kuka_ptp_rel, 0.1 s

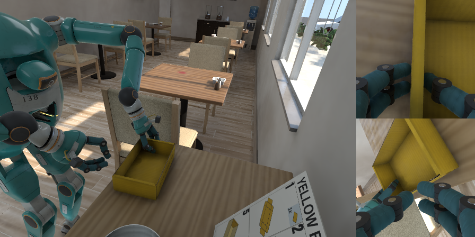R joints 84 74 -94 115 -97 19 4, 487 -131 139, 38 61 -70, -38 -58 -71, 4, tips 0 -11 145, 12 10 147, -12 10 147. L joints 95 40 -108 94 -122 52 6, 544 108 25, 44 2 -90, 6 -100 1, 10, tips 0 15 145, 12 -13 146, -12 -12 146. Torso joints 480. Base. Camera 818 -531 553, -24 84 -48, 95 30 6

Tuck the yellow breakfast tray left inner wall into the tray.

R: GRIP(3.9)
L: GRIP(21.7)
L: SET_thumb({thumb_x 0.0, thumb_y 4.8, thumb_z 0.0})
L: SET_index({index_x 0.0, index_y -5.1, index_z -0.1})
L: SET_middle({middle_x 0.0, middle_y -5.0, middle_z -0.1})
